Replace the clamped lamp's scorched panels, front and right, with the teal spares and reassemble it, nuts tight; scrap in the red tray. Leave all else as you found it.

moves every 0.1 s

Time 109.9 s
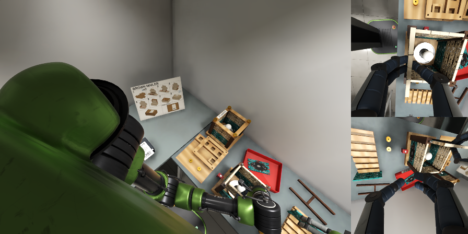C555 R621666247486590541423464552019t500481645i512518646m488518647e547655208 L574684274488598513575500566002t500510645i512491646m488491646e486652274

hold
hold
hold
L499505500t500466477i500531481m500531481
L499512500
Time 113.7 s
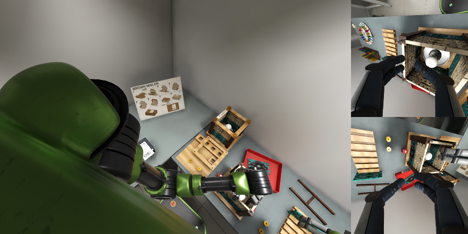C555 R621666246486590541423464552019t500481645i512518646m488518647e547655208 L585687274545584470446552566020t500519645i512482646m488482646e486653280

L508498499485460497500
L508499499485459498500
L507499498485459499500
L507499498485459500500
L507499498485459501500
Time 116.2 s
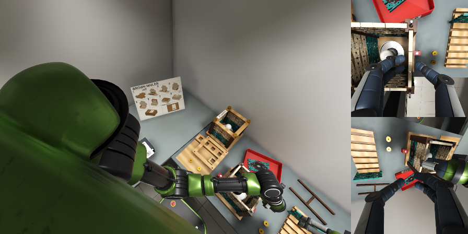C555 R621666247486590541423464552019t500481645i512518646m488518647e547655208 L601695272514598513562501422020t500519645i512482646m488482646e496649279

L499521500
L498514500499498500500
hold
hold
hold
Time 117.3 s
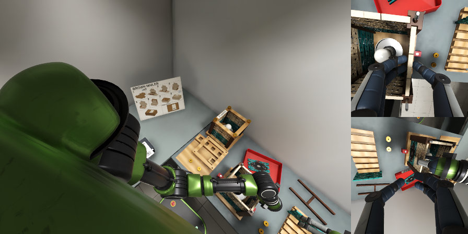C555 R621666247486590541423464552019t500481645i512518646m488518647e547655208 L601701272513599511566500425008t500513646i512488646m488487646e496650280

Lt500495500i500505500m500504500
Lt500501500i500505500m500505500
Lt500492497i500505498m500505498
Lt500477487i500516492m500516492
Lt500465476i500525485m500525485
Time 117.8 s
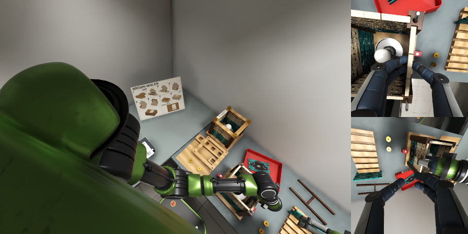C555 R621666247486590541423464552019t500481645i512518646m488518647e547655208 L601701272513599511566500425003t500510645i512491646m488490646e496650280

L499496499t500463473i500529483m500528483
L499489500
L498478500t500465475i500529483
L498464500m500528483
R498500501501502500500 L498455500
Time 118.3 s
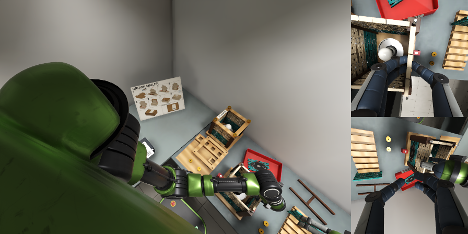C555 R621666247486590541423464553019t500481645i512518646m488518647e547655208 L601694272513599511566500425002t500509644i512491646m488491646e496649279

R497502502502505501500 L499451500
R496505504503512503500 L498454500
R494509506506521505500 L497459501501501500500
R492513509508529508500 L490465504502503500500
R490516511510535509500 L480470509504507500500
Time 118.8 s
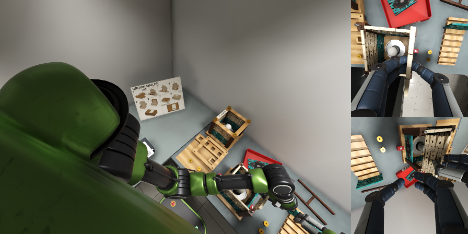C555 R620668249490587549437457565019t500481645i512518646m488518647e544655207 L600677272513598512565500424002t500509644i512491646m488491646e499648280

R489518513511538510500 L465475515507511499500
R488519513511540511500 L452478520509514499500
R489518513511540511500 L443480523510516499500
R489518513510541511500 L439481524511517500500
R489518514510541511500 L440483523510517500500
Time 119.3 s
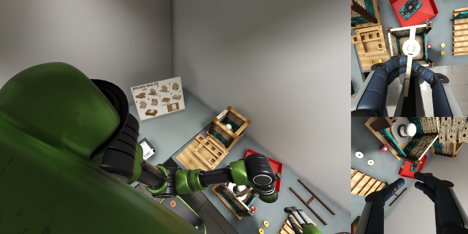C555 R616677255512577562492438578019t500481645i512518646m488518647e536654203 L580667281519596522548510413002t500509644i512491646m488491646e487652281

R489517514510541512500 L444485521510515500500
R489516514509540513500 L453488517508512500500
R489515513509540513500 L465491513506509501500
R489513513508540514500 L478495508504506501500
R489512513507540515500 L489497504
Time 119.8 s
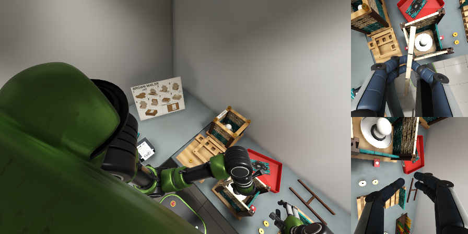C555 R613683261534574558546433558019t500481645i512518646m488518647e530653198 L565663287523594527534519408002t500509644i512491646m488491646e474655281

R489510512506540516500
R489508511506539517500
R489507511505539518500
R489505510504539519500
R489504510504539520500
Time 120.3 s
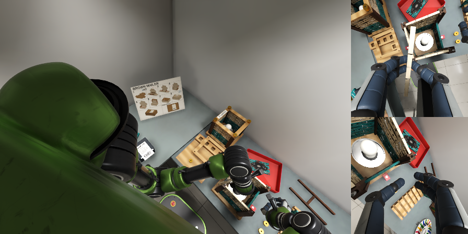C555 R609687266543580541583447516019t500481645i512518646m488518647e531653196 L564663288522593528534519408002t500509644i512491646m488491646e474655281

R489503509504538521500
R489503509503538521500
R490502509503537521500
R490502508503537522500 Lt500466476i500530482m500529483
R491501507503537522500
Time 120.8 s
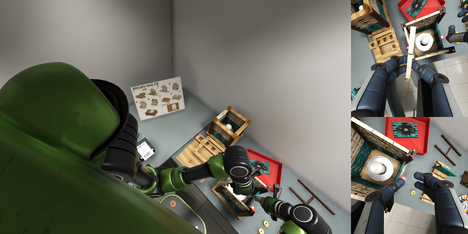C555 R605688269535591523590475465019t500481645i512518646m488518647e536654198 L564663288522594528534519408002t500509644i512491646m488491646e474655281

R492501507503537522500
R493502506503536521500
R493507504502531518500
R495515503502524514500
R497527501501515509500
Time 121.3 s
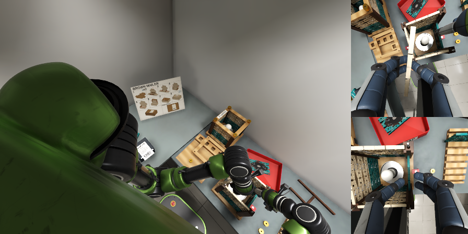C555 R602692272517597514569498428019t500481645i512518646m488518647e537654200 L564663288522593528534519408002t500509644i512491646m488491646e474655281

R498540500
R499549499
R499553499
R499549499
R498541499
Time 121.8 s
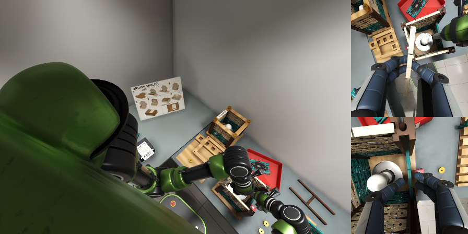C555 R602712272515598513566500425019t500481645i512518646m488518647e536654199 L564663288522594528534519408002t500509644i512491646m488491646e474655281

R498532499
R499525499
R499517500
R499509500
hold
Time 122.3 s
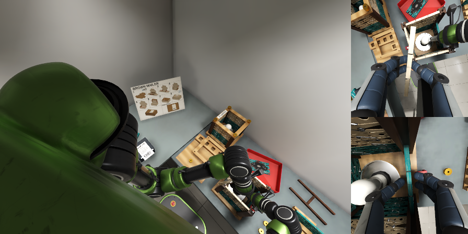C555 R602720272515598513567500425019t500481645i512518646m488518647e537654199 L564663288522593528534519408002t500509644i512491646m488491646e474655281

hold
hold
Rt500504500i500497500m500495500
Rt500505500i500496500
Rt500505500m500494500
Rt500505500i500496500m500494499
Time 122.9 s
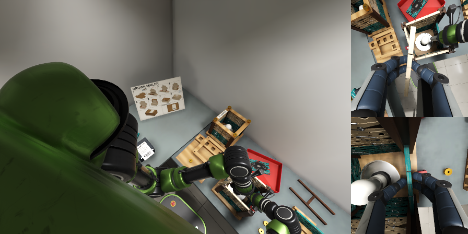C555 R602721272516598513567500425010t500486645i512514646m488513647e537654199 L564663288522593528534519408002t500509644i512491646m488491646e474655281

Rt500505500i500496500m500494499 Lt500466477i500530481m500529482
Rt500505500i500496500m500495500
Rt500499500i500496500m500499500
Rt500507496i500495498m500494497
Rt500523487i500484492m500482491
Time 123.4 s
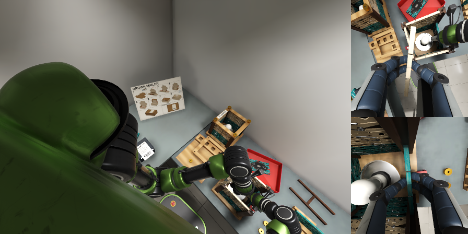C555 R602721272516598513567500425004t500489645i512510646m488510647e537654199 L564663288522594528534519408002t500509644i512491646m488491646e474655281

Rt500535477i500475486m500473485
Rt500536474i500472484m500470482
R499493499t500535475
R499485499i500472484m500469482
R499472500t500534476
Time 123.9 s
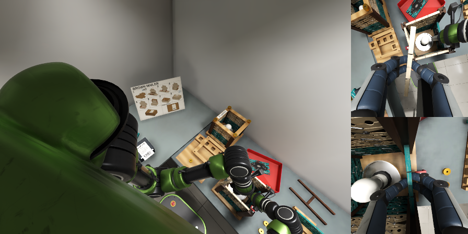C555 R602718272516598513567499425002t500491644i512510646m488510646e536654199 L564663288522594528534519408002t500509644i512491646m488491646e474655281

R499460500
R499451500
R499445499
R499443499
R499443500
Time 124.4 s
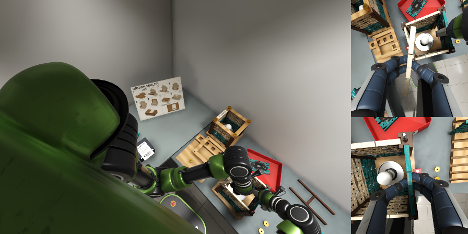C555 R602697272516598513567499425002t500491644i512510646m488510646e536654199 L564663288522594528534519408002t500509644i512491646m488491646e474655281

R499447500
R498451500
R499458500
R499464500500499499500
R501470500501495496500
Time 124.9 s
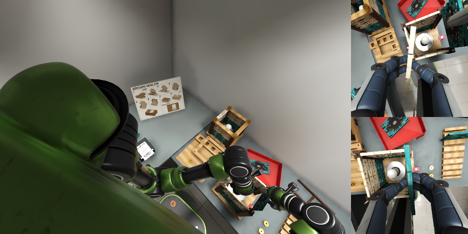C555 R602679272516598514567499426002t500491644i512510646m488510646e540655202 L564663288522594528534519408002t500509644i512491646m488491646e474655281

R505474502502489491500
R512478506503481485500t500533477i500471483m500469481 Lt500467478
R520482511503474480500
R527490518503469477500
R532499523504467476500
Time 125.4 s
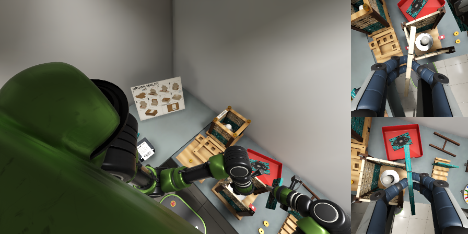C555 R610672276533591526585483450002t500491644i512510646m488510646e544655205 L564663288522593528534519408002t500509644i512491646m488491646e474655281

R533510528503465478500
R534517531503463479500
R532524534502462481500
R531530537502461483500
R528535538501460484500
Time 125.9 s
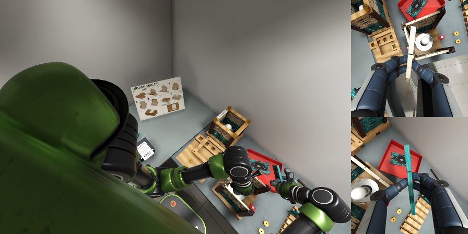C555 R624681291537579549591459497002t500491644i512510646m488510646e553655212 L564663288522593528534519408002t500509644i512491646m488491646e474655281

R527538538500460485500
R525541537500460485500
R523543536500460485500
R520546534500459485500
R517548531500459485500
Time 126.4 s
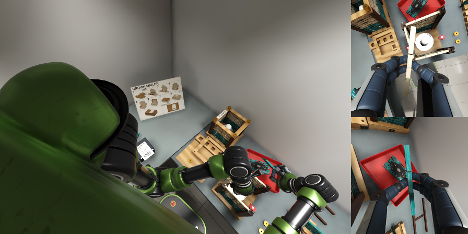C555 R634699307519573566567441545002t500491644i512510646m488510646e566652223 L564663287522593528534519408002t500509644i512491646m488491646e473655281

R514550527500460485500
R511551523501462485500
R506548517501467485500
R502542511502473487500
R499532506501480490500
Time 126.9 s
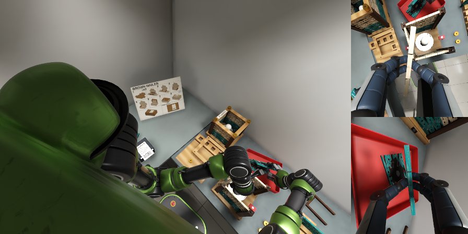C555 R638719315499570572526431567002t500491644i512510646m488510646e578647232 L564663287522594528534519408002t500509644i512491646m488491646e473655280

R498521503501487493500
R498511501
R499504500500497498500
R499501500
Rt500533478i500470482
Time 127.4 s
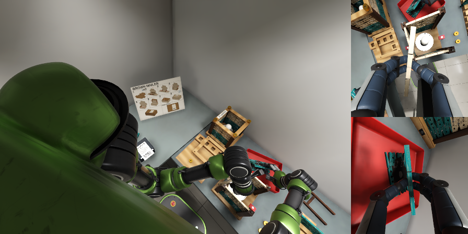C555 R638723316496569572517430569002t500491644i512510646m488510646e580645235 L564663287522593528534519408002t500509644i512491646m488491646e473655280

R499499500
hold
Lt500467479i500531480m500530481
R499499499
R499504499
R499509500
R499515500
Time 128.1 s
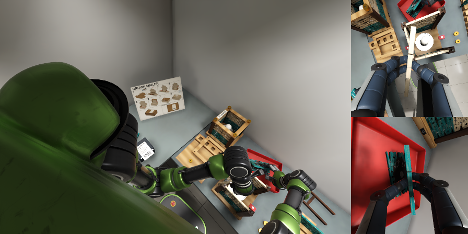C555 R638725316496569572517430569002t500491644i512510646m488510646e580645235 L564663287522593528534519408002t500509644i512491646m488491646e473655280

R499518500
R498519499
R499516499
R499510499t500532479m500468480
hold
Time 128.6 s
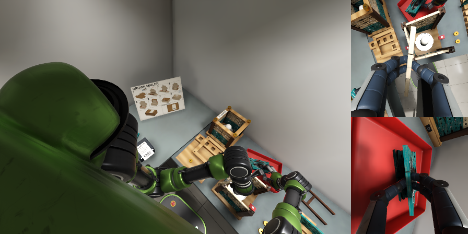C555 R638732316496569572517429569002t500490645i512509645m488509645e583643238 L564663287522593528534519408002t500509644i512491646m488491646e474655281

hold
Rt500534477i500473484m500470482
hold
hold
R499499500500500500500
hold
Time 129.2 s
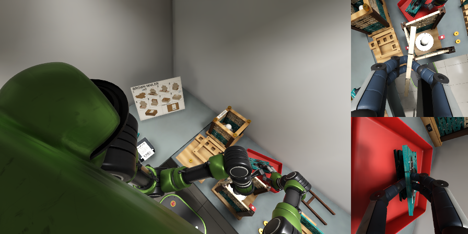C555 R638732316496569572516429568002t500490645i512509645m488509645e583643238 L564663287522593528534519408002t500509644i512491646m488491646e474655281

hold
hold
R499499500500500500500
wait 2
R499499499
hold
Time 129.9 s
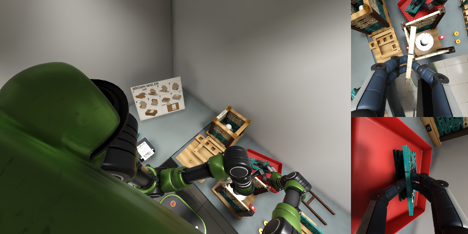C555 R638732316496569573516429568002t500490645i512509645m488509645e583643237 L564663287522593528534519408002t500509644i512491646m488491646e473655281

R499500499t500519490i500485493m500484492
R498502500t500500499i500499500m500499500
Rt500499500i500501500m500501500
Rt500498500i500503500m500503500
R499500500499500500500t500498500i500504500m500504500
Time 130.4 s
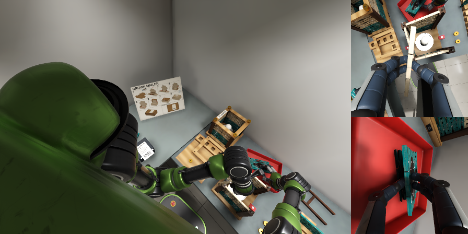C555 R638732316496569573516429568008t500486645i512511645m488511646e583643237 L564663287522593528534519408002t500509644i512491646m488491646e473655281

Rt500494499i500507500m500507500
Rt500494500i500507501
Rt500494500m500505501
Ri500503501
Rt500498500
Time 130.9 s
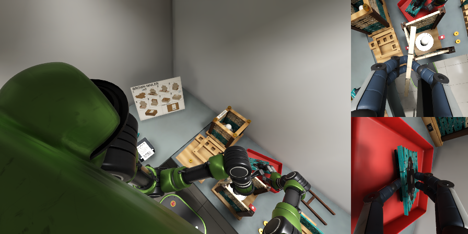C555 R638733316496569572516429569023t500478645i512518646m488518646e583643238 L564663287522593528534519408002t500509644i512491646m488491646e473655280

R499495500
R499489500
R498479500
R498468499t500501500
R499463498501502501500t500502500
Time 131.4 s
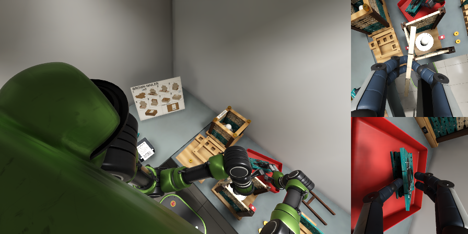C555 R638725316497569572516429569023t500478645i512518646m488518647e581645236 L564663287522594528534519408002t500509644i512491646m488491646e473655280

R500464497501506503500
R503472495503514506500
R506481491504523510500
R510489486506531513500
R513492482507536515500
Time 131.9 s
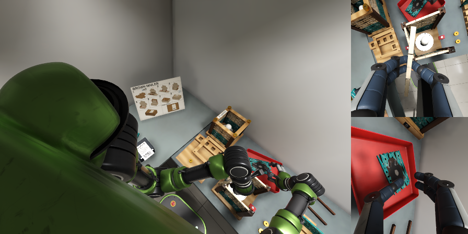C555 R641716312509566574543430557022t500480645i512518646m488518647e576648230 L564663287522594528534519408002t500509644i512491646m488491646e473655280

R514494478507539515500
R514494475508541516500 Lt500468480
R514495473508541515500
R514496471508541515500
R514497471508541515500
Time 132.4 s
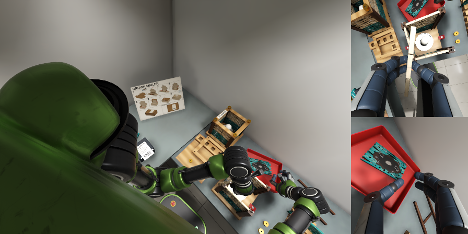C555 R648714302538563568579440513022t500480645i512518646m488518647e570651222 L564663287522594528534519408002t500510644i512491646m488491646e473655281

R514497470508541515500
R513497469509541515500
R512497469509541515500
R512497468509542514500
R512497468508542514500
